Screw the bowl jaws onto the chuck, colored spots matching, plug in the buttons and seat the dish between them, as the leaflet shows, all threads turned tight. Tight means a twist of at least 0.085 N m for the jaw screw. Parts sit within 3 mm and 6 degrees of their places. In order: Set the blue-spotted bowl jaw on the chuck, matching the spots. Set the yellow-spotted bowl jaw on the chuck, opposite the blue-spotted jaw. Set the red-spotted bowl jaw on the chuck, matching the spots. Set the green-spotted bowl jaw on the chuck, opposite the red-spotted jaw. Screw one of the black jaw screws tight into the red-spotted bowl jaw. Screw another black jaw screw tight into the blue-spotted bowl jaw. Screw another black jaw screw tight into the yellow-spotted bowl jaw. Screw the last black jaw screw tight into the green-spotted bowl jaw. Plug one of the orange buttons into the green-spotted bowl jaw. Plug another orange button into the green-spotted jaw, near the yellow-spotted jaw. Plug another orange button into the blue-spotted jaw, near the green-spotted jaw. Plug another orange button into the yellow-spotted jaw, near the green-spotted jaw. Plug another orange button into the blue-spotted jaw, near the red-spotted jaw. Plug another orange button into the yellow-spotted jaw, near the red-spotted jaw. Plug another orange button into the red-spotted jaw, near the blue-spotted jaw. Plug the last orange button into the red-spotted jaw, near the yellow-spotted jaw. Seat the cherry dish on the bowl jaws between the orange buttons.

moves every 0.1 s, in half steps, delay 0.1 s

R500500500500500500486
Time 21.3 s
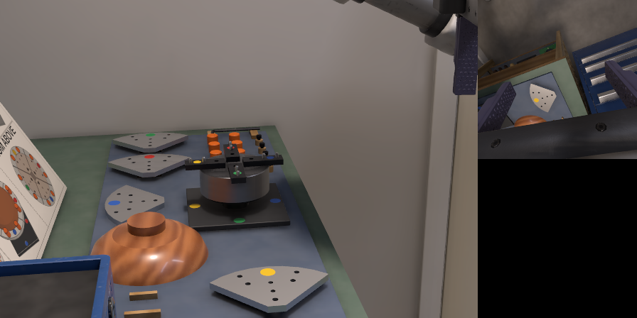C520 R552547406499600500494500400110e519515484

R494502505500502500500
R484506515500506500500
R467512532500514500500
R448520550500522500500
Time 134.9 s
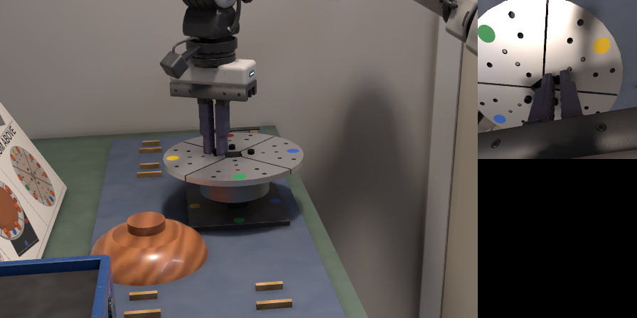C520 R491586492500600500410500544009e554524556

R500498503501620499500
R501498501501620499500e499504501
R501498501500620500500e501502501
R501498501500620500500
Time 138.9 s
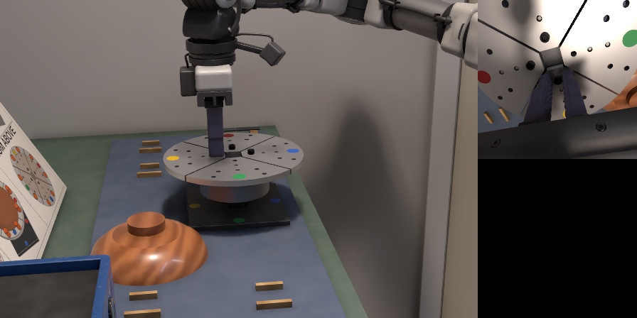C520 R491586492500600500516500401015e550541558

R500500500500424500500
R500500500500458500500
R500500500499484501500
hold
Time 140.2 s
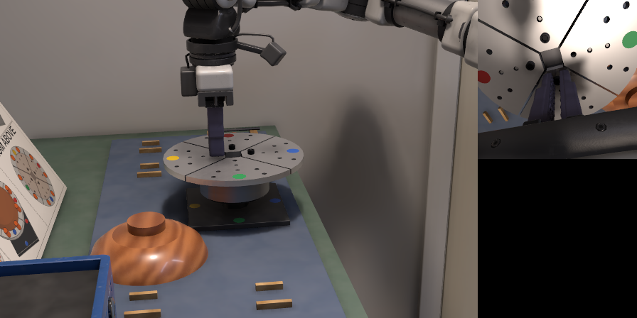C520 R491586492500600500496500400009e550539559

R499500501500622500500
R499500501500622500500
R500500503501622499500
R500498503501622499500
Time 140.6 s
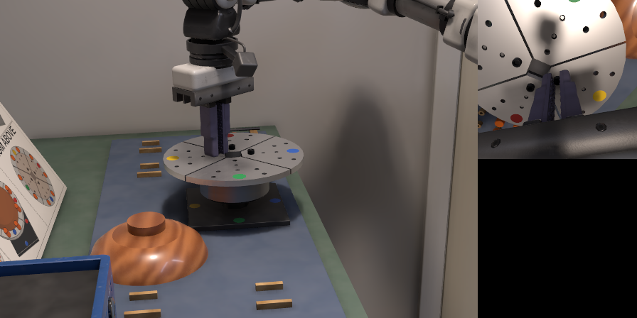C520 R491586492500600500422500438009e552534558

R500498503500622500500
R500498503500622500500
R500498503500622500500
R500498503501622499500
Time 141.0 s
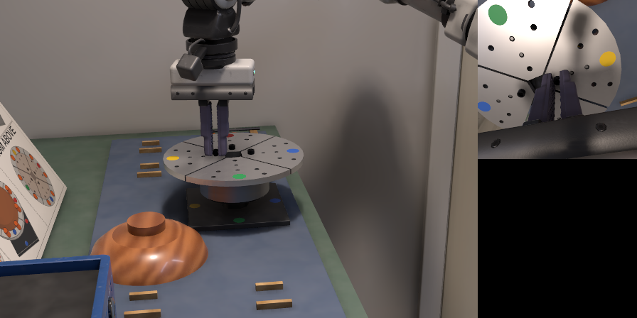C520 R491586492500600500402500519009e553528557

R501498504501622499500e501492499
R501498504501622499500
R501498504500622500500e501502501
R503498503500622500500e501504501
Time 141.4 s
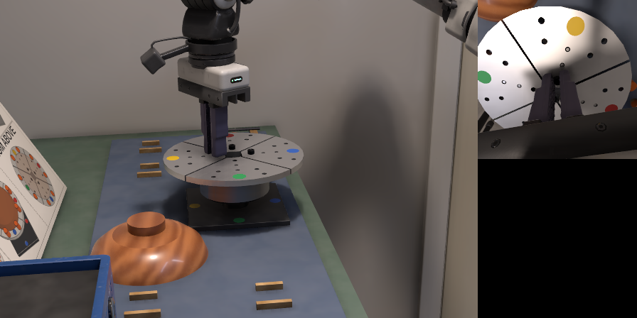C520 R491586492500600500451500587009e553524556

R503498503499622499500
R501498501500622497500e499504501
R501498501500622497500
R501498501500622497500e503494500
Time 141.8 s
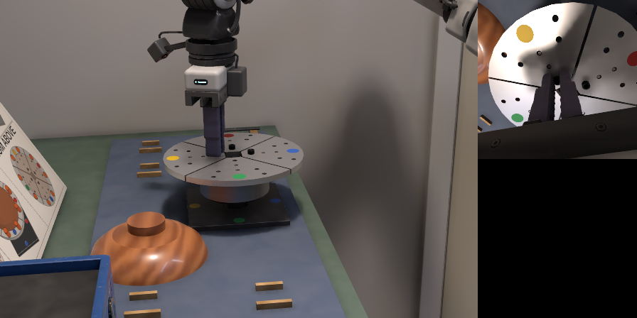C520 R491586492500600500534500594009e554524556

R501498501500622500500e501502501
R501498501500622500500
R501498501499622499500e497506500
R501498501500618497500e499506501
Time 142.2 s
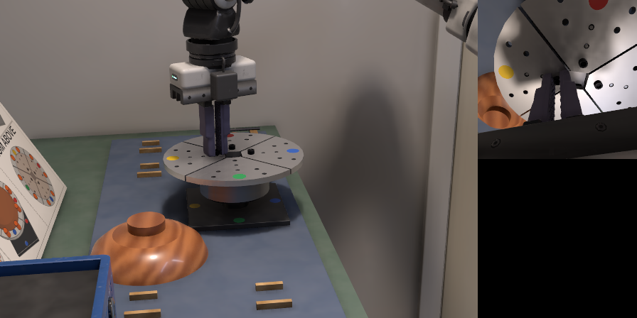C520 R491586492500600500594500535009e554524556

R500498500499600499500
R500498500500572500510
R500498500500516500507
R500498500500462500500
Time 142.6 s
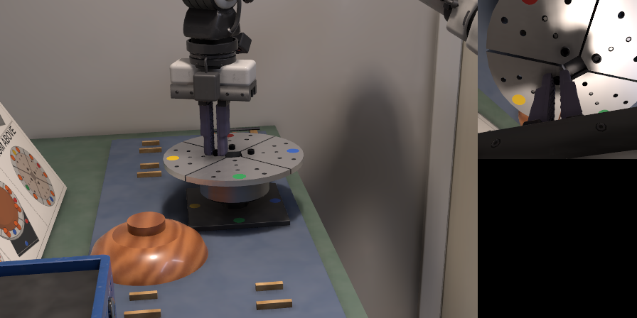C520 R491586492500600500597500474009e554523556

R500498500500416500500
R500498500501392501500e491534508
R500500500501380501500
R500502500500378500500
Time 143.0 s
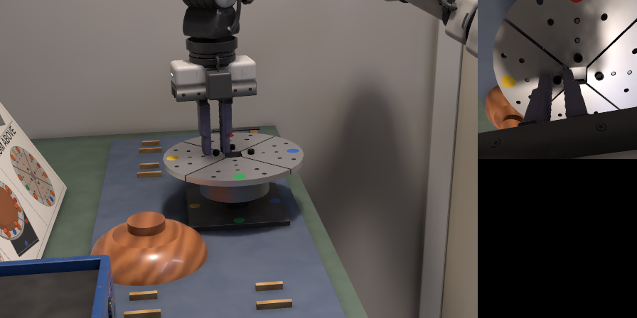C520 R491586492500600500594500534016e553527557

R501500499500378500500
R501500499500378500500
R500500500501378501500
R500500500500378500500e490534501
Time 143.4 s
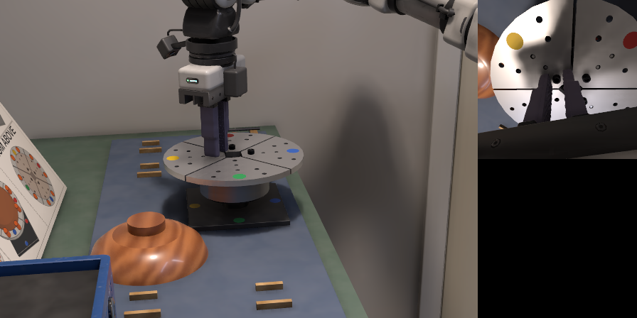C520 R491586492500600500535500594016e552533558

R500500500500378500500
R500502500500378500500
R500500500500378500500
R500500500500378500500
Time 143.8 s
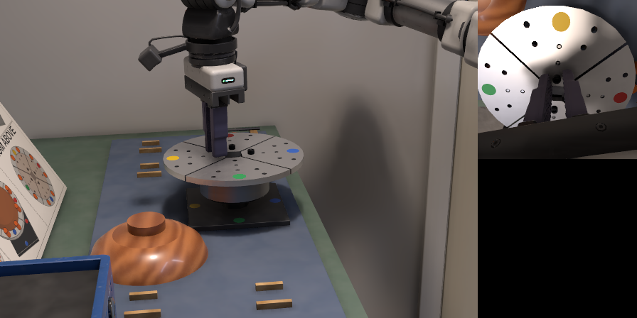C520 R491586492500600500452500588016e550539558

R500500500499378501500
R500500500499378501500e504492502
R500500500500380500500
R500500500501380501500
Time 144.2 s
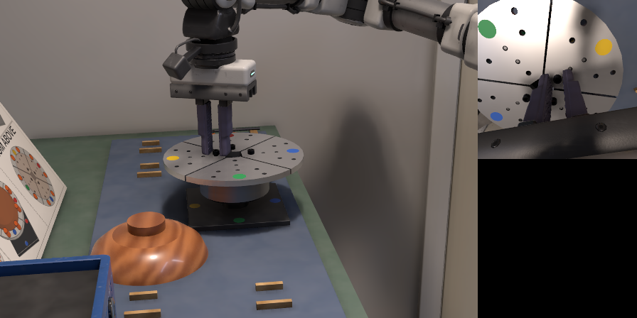C520 R491586492500600500402500520016e550542559

R500502500499378501500
R500500500500378500500e504490502
R500500500500378500500e503484500
R500498500500378500500
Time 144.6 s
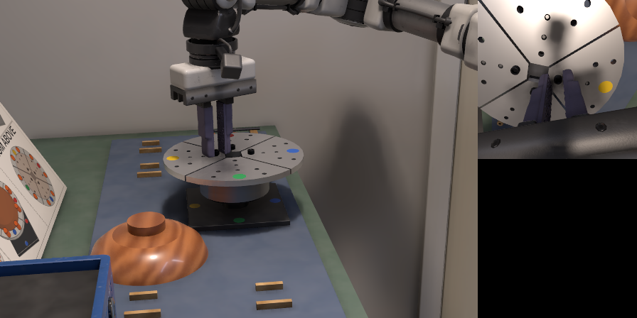C520 R491586492500600500421500439016e550542559

R500500500500378500500
R500500500500378500500e500500500
R500500500500378500500e507482502
R500500500500382500485
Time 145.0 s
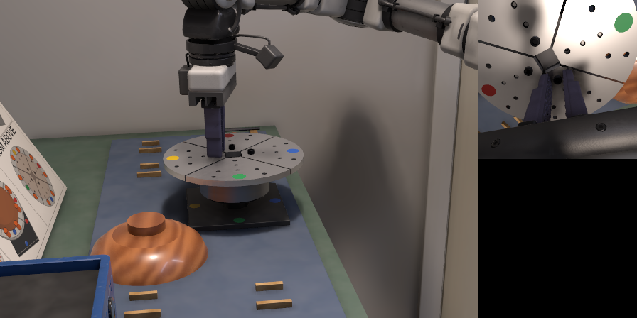C520 R491586492500600500495500400016e550542558

R500500500499400501500
R500500500499424501500
R500500500500456500500
hold
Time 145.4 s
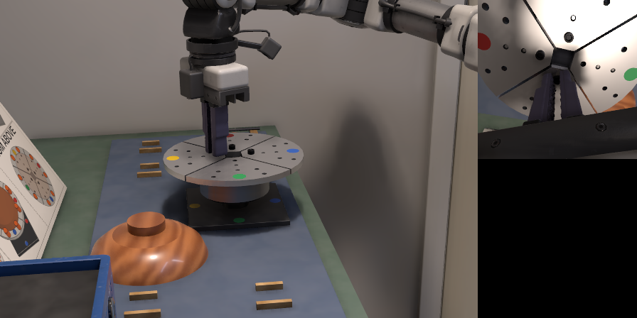C520 R491586492500600499556500417009e550542559

hold
hold
hold
hold
R500500500500526500500
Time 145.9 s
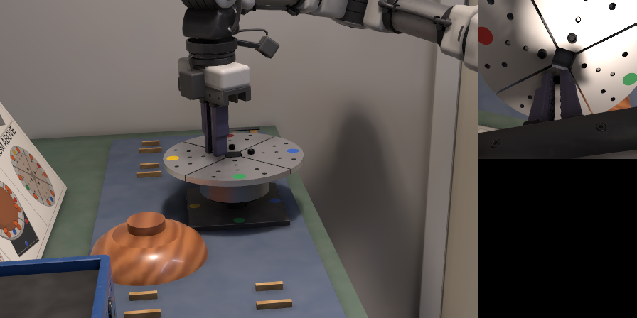C520 R491586492500600500559500419009e550543558

R500500500500556500500
R500500500500588500500
R500500500500608500500
R500500500500620500500
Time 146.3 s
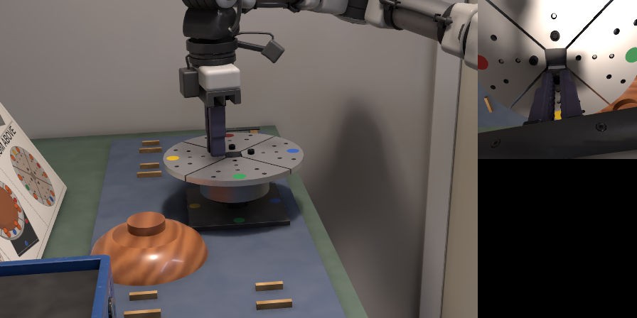C520 R491586492500600500517500402009e550541559

R499500501501622499500
R499500501501622499500
R500500503500622500500
R500500503500622500500
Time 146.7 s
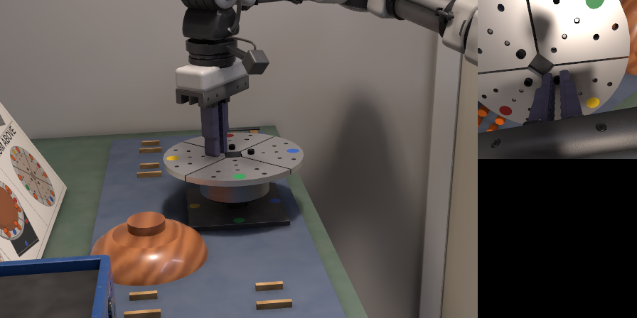C520 R491586492500600500437500422009e551535558

R500498503500622500500
R500498503501622499500
R500498503501622499500
R500498503501622499500
